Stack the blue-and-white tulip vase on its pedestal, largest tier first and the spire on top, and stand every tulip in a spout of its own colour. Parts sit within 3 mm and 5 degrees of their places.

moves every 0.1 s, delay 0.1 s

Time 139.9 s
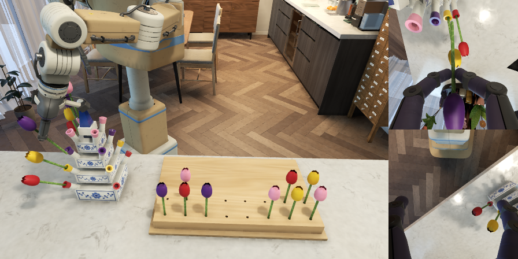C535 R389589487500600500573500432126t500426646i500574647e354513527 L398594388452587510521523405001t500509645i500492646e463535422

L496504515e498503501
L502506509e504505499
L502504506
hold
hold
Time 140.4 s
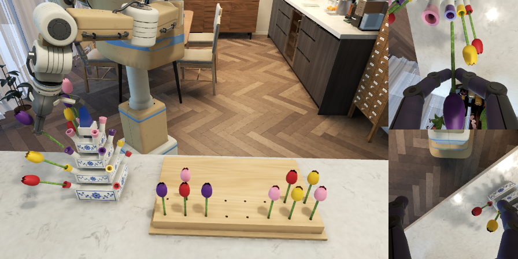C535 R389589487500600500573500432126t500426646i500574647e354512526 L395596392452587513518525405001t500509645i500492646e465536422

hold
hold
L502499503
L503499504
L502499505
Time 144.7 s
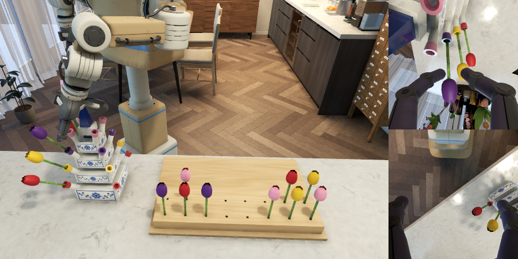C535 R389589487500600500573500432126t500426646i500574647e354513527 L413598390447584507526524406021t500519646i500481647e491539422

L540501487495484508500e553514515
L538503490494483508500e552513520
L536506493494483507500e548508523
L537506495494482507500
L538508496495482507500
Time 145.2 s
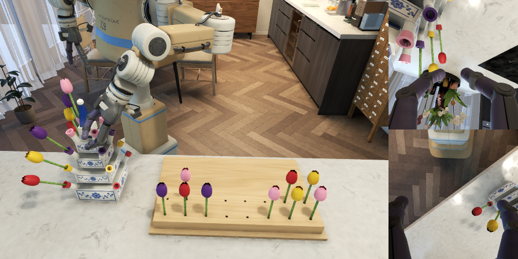C535 R389589487500600500573500432126t500426646i500574647e353513527 L433601383438576481550520416021t500519646i500481647e518544432

L541510497495482506500
L543511499494482505500
L544512501494482505500
L544512502494482505500
L547513503494482504500
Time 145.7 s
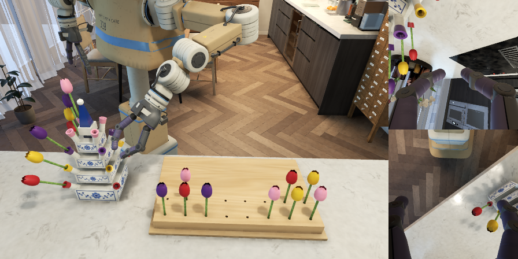C535 R389589487500600500573500432126t500426646i500574647e354513527 L455607382442567454573519434021t500519646i500481647e536540449

L548514504495481503500
L548514506495481502500
L549514507495481502500e512498521
L551515508495481501500
L551515508495481500500
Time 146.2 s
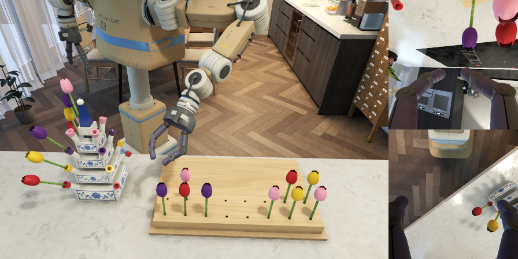C535 R389589487500600500573500432126t500426646i500574647e354513527 L481615383459560432590517461021t500519646i500481647e543537461

L551515509495481499500
L552515509496481499500
L551514509496481498500
L551514510497481498500e503508505
L550514510497481497500e502510502
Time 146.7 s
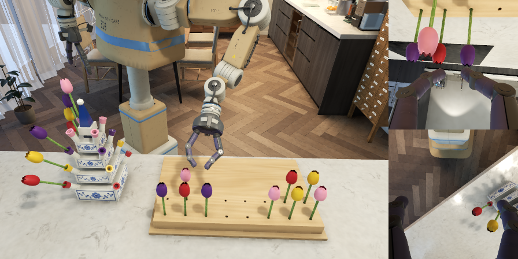C535 R389589487500600500573500432126t500426646i500574647e354513527 L509624387487556418599513493021t500519646i500481647e546539466

L550514510497481496500e500512499
L551514509498481496500e495506487
L551514509498481496500e485501469
L551514509498481495500e480501461
L550515508499482495500e481505469
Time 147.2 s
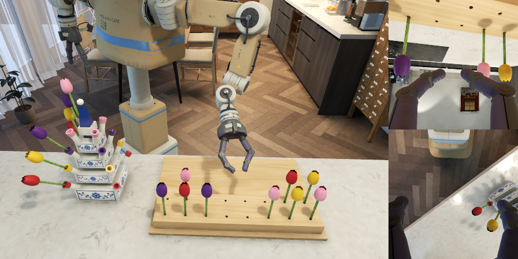C535 R389589487500600500573500432126t500426646i500574647e353513527 L537632391518553417597506525021t500519646i500481647e541541457

L551515507499483495500
L552515507500486495500
L547515504500489496500
L540513501500492498500
L529512495500495499500
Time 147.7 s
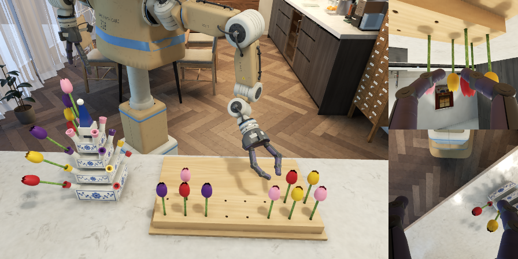C535 R389589487500600500573500432126t500426646i500574647e353513527 L563640393539550423589501545021t500519646i500481647e534546447

L519512488
L512511485
L508509487e492513495
L505505493e496509498
Le499505500
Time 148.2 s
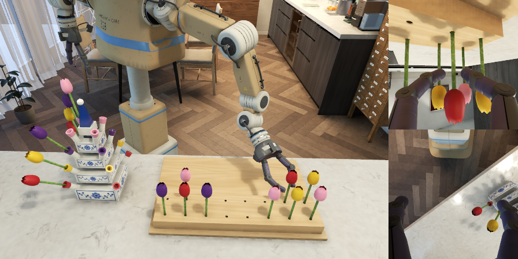C535 R389589487500600500573500432126t500426646i500574647e353513527 L570646386540550424588500547021t500519646i500481647e530553443

hold
hold
hold
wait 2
L499498501
hold
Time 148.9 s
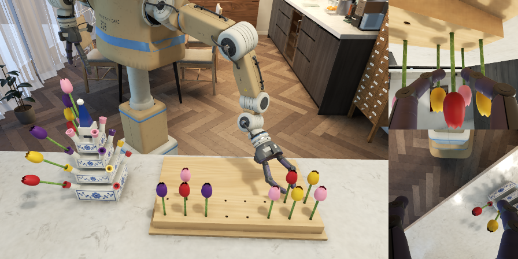C535 R389589487500600500573500432126t500426646i500574647e353513527 L570646386541550424588500547021t500519646i500481647e530553443

hold
Li500502500
Lt500496501i500506500
hold
Lt500496500i500506499
Lt500494500i500506500
Lt500494500i500506500
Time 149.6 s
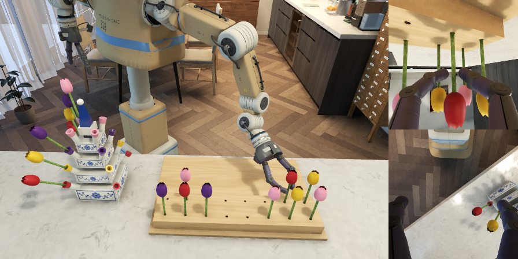C535 R389589487500600500573500432126t500426646i500574647e353513527 L570646386541550424588500547012t500515646i500487647e530553443

hold
Lt500494500i500506500
Lt500497498i500504498
Lt500494497i500509496
Li500510495
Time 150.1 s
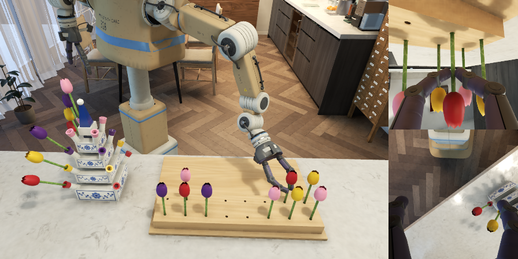C535 R389589487500600500573500432126t500426646i500574647e353513527 L570646386541550424588500547003t500510647i500490648e530553443

L500492502t500493498i500510496
L500482502
L500475502
Re503499499 L499473501e508477507
L493476502500501501500
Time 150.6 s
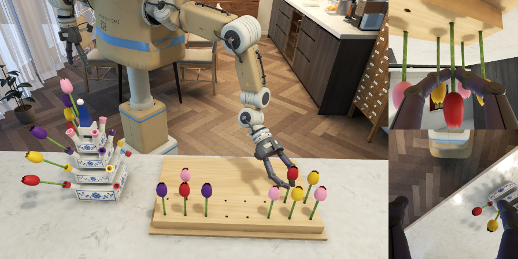C535 R389589487500600500573500432126t500426646i500574647e353513527 L570639386541550424588500547001t500509646i500491647e534544446

L484483503501502501500
L472487506502504504500
L460487509503508506500
L452486512504511509500
L449485513505513511500
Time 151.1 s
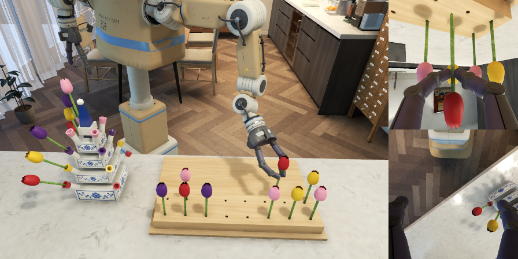C535 R389589487500600500573500432126t500426646i500574647e353513527 L556632388532556423591504540001t500509646i500491647e537534451

L449485513506514511500
L448485513506515511500
L447486513505515512500
L448486512504514512500
L446487510504515512500
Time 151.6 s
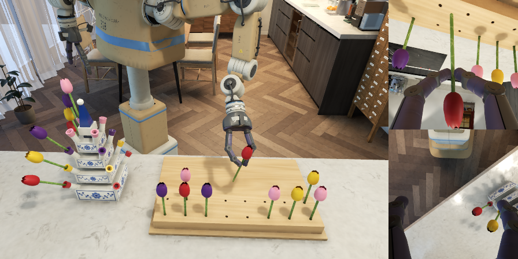C535 R389589487500600500573500432126t500426646i500574647e354513527 L528625394501566425596519519001t500509646i500491647e538523456

L446488508504514511500
L446490506503514511500
L445491504503514511500
L446494500503514511500
L447496497502514511500
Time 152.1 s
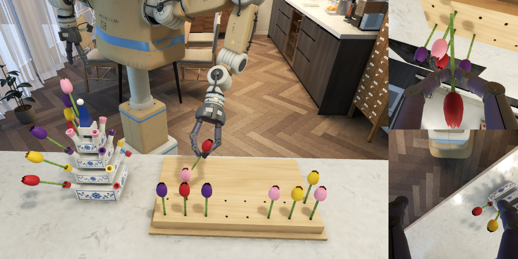C535 R389589487500600500573500432126t500426646i500574647e354513527 L499620396471568433593537497001t500509646i500491647e537521456

L447498493501514512500
L448500489501514512500
L448503484501514512500
L451507480501514511500
L455510478501513510500
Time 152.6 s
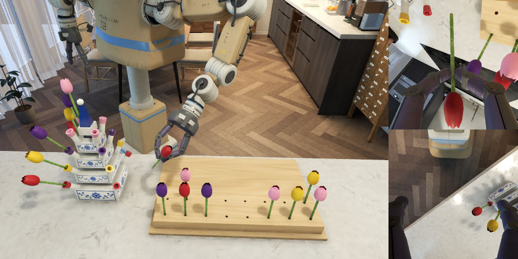C535 R389589487500600500573500432126t500426646i500574647e354513527 L471621390441560446579556476001t500509646i500491647e534534448

L460512476500510508500
L468512479500506506500
L475511483500504504500
L483509491
L490508500
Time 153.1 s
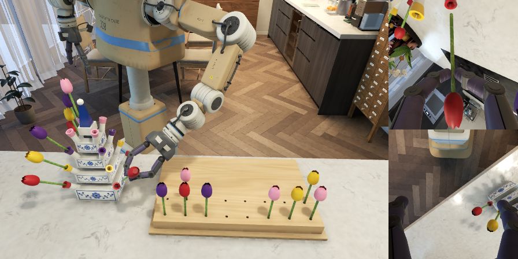C535 R389589487500600500573500432126t500426646i500574647e353512527 L453628378427552456568565466001t500509646i500491647e527549440

L495505505499500500500
hold
hold
L500500502
L497504505
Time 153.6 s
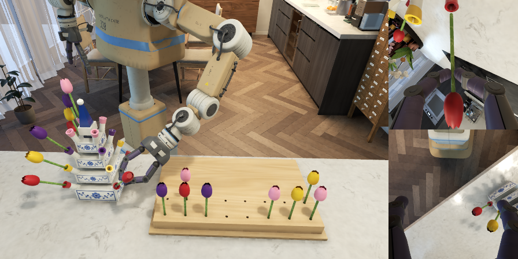C535 R389589487500600500573500432126t500426646i500574647e354512527 L451630379427552455568565465001t500509646i500491647e526551439

L495509508499499500500
L493512510
L492513511
L492511511
L493511510
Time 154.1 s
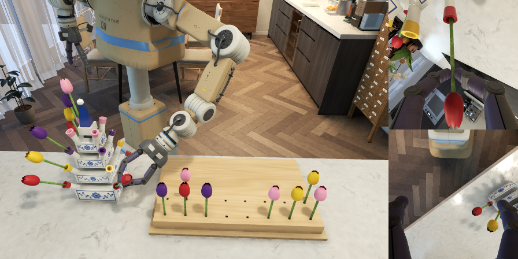C535 R389589487500600500573500432126t500426646i500574647e354512527 L448636383428552454568565465001t500509646i500491647e524556438

L494508509
L495506507
hold
hold
hold
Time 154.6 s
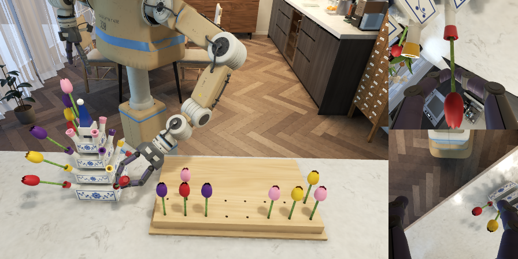C535 R389589487500600500573500432126t500426646i500574647e354512527 L445640385428552454568565465001t500509646i500491647e523559438

L500498502t500497499i500505498
Lt500501500i500501500
Lt500502500i500498500
Lt500504500i500496500
Lt500510499i500490499
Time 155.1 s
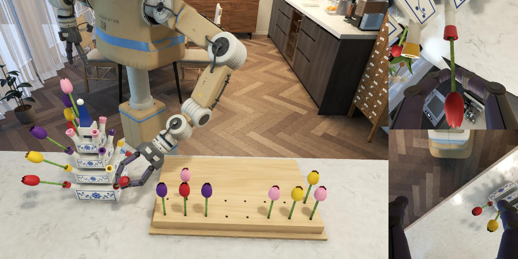C535 R389589487500600500573500432126t500426646i500574647e354512527 L445640385428552454568565465004t500511647i500490647e523559438

hold
hold
Lt500502500i500497500
L503495504
L510491508
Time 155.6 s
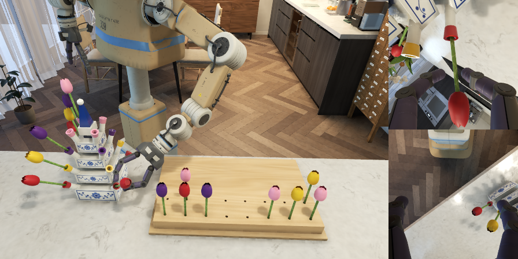C535 R389589487500600500573500432126t500426646i500574647e354512527 L445640385428552454568565465023t500520646i500481647e523558438

L518487512500499499500
L525485515501498497500
L528487517502495493500
L528493518502492489500
L528497519501489486500
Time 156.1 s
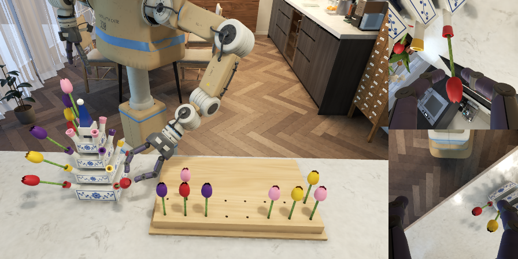C535 R389589487500600500573500432126t500426646i500574647e354512527 L457635392434558452574560471023t500520646i500481647e530546442

L527500518500488485500
L527502516499488485500
L527504513498489485500
L527504510497488485500
L525503507496488485500
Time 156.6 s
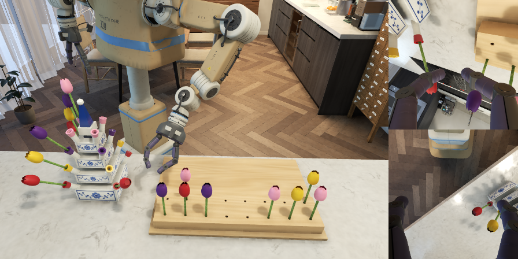C535 R389589487500600500573500432126t500426646i500574647e354513527 L472637399463571440592538487023t500520646i500481647e532541444

L524503504496488485500
L523503501495489485500
L522503498494489485500
L521502496495489486500
L519502493495491488500
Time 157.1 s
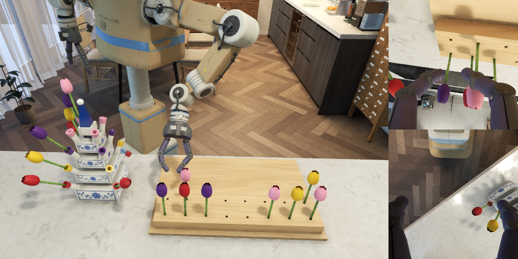C535 R389589487500600500573500432126t500426646i500574647e354513527 L485639398495571430599512505023t500520646i500481647e530546442

L517502491496493490500
L514505490497495494500
L509509488
L505512487499499499500
L502510488
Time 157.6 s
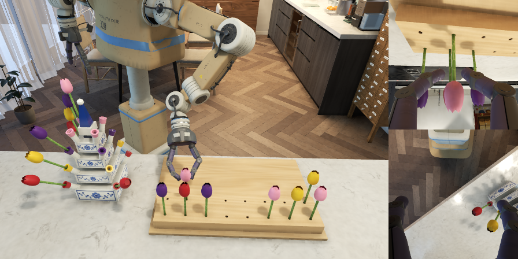C535 R389589487500600500573500432126t500426646i500574647e354513527 L492643392510567426599500514023t500520646i500481647e528551441

L501507493
hold
hold
hold
hold
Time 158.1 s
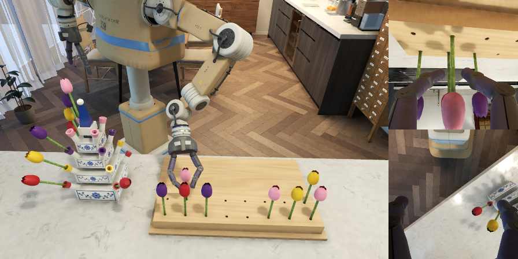C535 R389589487500600500573500432126t500426646i500574647e354512527 L493646389510567426599500514023t500520646i500481647e527553440

Lt500495500i500505500
L500499501
Lt500495500i500505500
Lt500495500i500505500
Lt500495500i500505500
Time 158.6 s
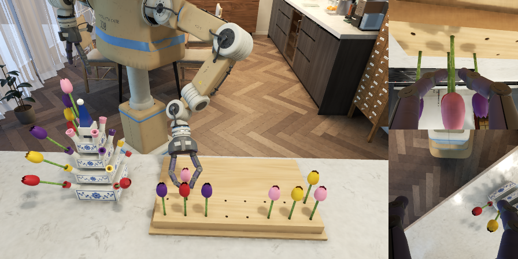C535 R389589487500600500573500432126t500426646i500574647e354513527 L493646388510567426599500514012t500514646i500486647e527553440

Lt500495500i500505500
Lt500495500i500505500
L500498502t500495500i500505500
Lt500498499i500504498
Lt500496498i500509496
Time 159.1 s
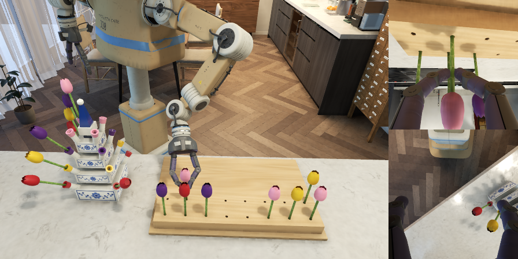C535 R389589487500600500573500432126t500426646i500574647e354513527 L493646388510567426599500514003t500509647i500489648e527553440

L500497502t500496497i500509495
L500489502t500493497i500509496
L500479502
L500471502500500500500i500508497
L498467502t500496499i500506499
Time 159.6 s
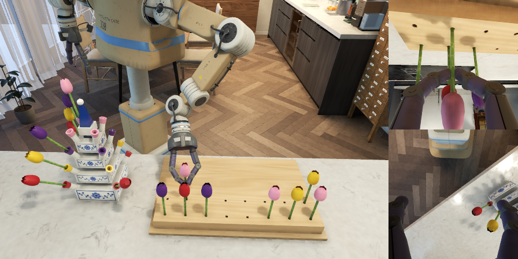C535 R389589487500600500573500432126t500426646i500574647e354513527 L493639389510567426599500514000t500508646i500491646e529547441

L488463503501503501500t500497499i500505499
L477461504502507503500
L468464504504511504500
L462468502505515504500t500496498i500506497
L459471500505517504500e503499502
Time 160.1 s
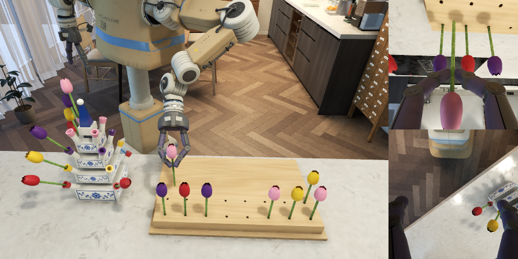C535 R389589487500600500573500432126t500426646i500574647e354513527 L479621389496571429600505499001t500508646i500491647e531538444

L458473498505518504500
L456473497505518503500i500505498
L454472497504519502500t500497499
L453471496504519502500
L454470496504518501500
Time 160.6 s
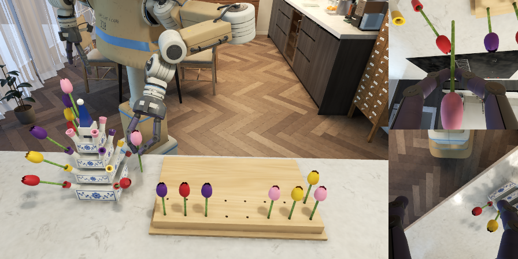C535 R389589487500600500573500432126t500426646i500574647e354512527 L456608387470575441594511467001t500509646i500491647e529541441

L454470497504518500500
L454470499503518499500
L454470500503518498500
L454469502503519498500
L456471505502519497500e460497479
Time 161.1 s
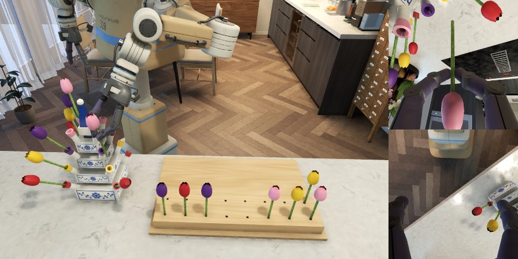C535 R389589487500600500573500432126t500426646i500574647e354512527 L432593386455579459579513439001t500509646i500491647e512548429

L457472508501519496500e459485481
Re502502499 L459473510501518496500e461477485
L461475514501517496500e462474490
L464477518500516496500e464473493
L467480520500514496500e468475496
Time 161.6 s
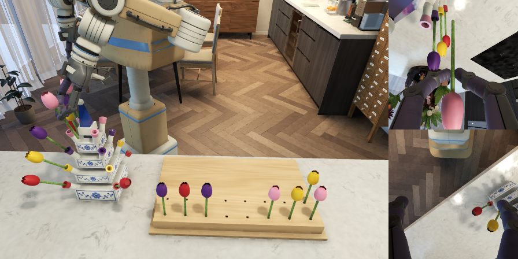C535 R389589487500600500573500432126t500426646i500574647e354513527 L410581392451584476556510418001t500509646i500491647e493537422

L474486520500509497500e474481498
L482493518500505498500e484487500
L491501513e494492501
L498506508500501500500
L501505505
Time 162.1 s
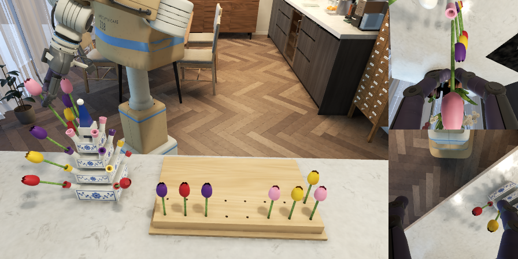C535 R389589487500600500573500432126t500426646i500574647e354513527 L402579399451585481548508413001t500509646i500491647e486530422

L501501503
hold
hold
L501505502500500502500e505502500
L502512503501499503500e511503501
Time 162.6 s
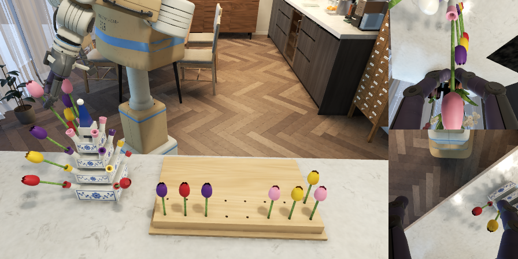C535 R389589487500600500573500432126t500426646i500574647e354513527 L402581399451585481548508413001t500509646i500491647e487531422

L504516504
L504516506500500501500
L504516506
L503515506
L503512505
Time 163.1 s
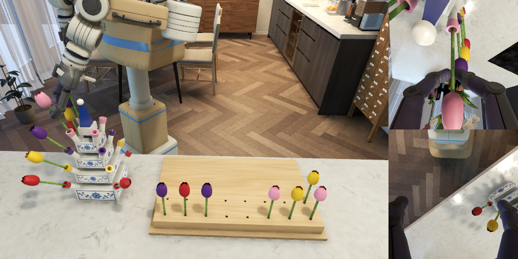C535 R389589487500600500573500432126t500426646i500574647e354513527 L404590400449584481548510413001t500509646i500491647e492535422

L503509504
L502504503
hold
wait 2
Lt500498499i500502499
Lt500501500i500501500
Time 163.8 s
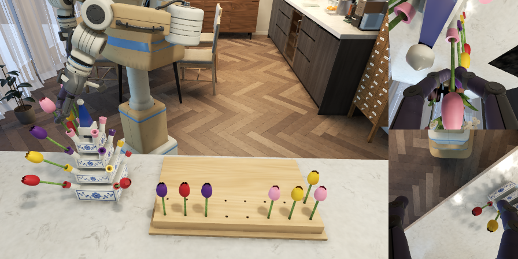C535 R389589487500600500573500432126t500426646i500574647e354513527 L405593401449584482548510413001t500509646i500491647e493536422

Lt500502500i500498500
Lt500504500i500496500
Lt500510500i500490500
hold
Li500494500
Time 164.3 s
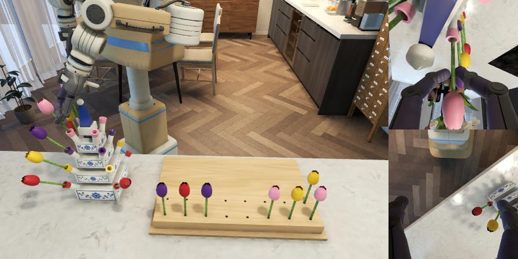C535 R389589487500600500573500432126t500426646i500574647e354513527 L405593401449584482548510413014t500516646i500485647e493536422

Lt500502500
hold
hold
L503494503
L507487505
L513479505
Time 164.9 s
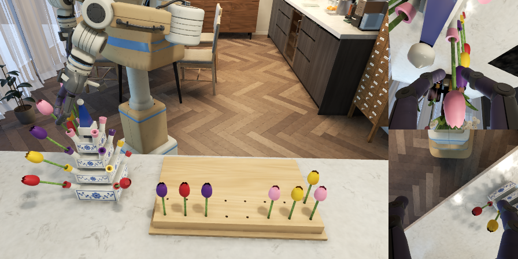C535 R389589487500600500573500432126t500426646i500574647e354513527 L406590401449584481548510413022t500520646i500481647e494535423

L518475503500499500500
L525480495501495500500
L531494485502490500500
L534508479502486499500
L534518480501483499500
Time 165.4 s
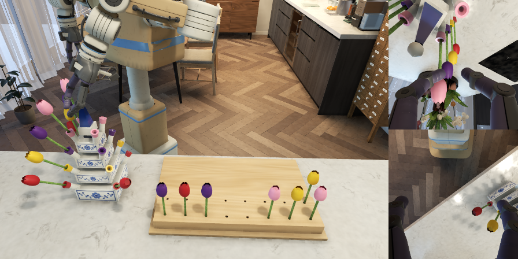C535 R389589487500600500573500432126t500426646i500574647e354513527 L420585396451584477558512420022t500520646i500481647e504535425

L535524484501480499500
L535525489500480500500
L537528493499480499500
L538529496499480499500
L541529497498480499500
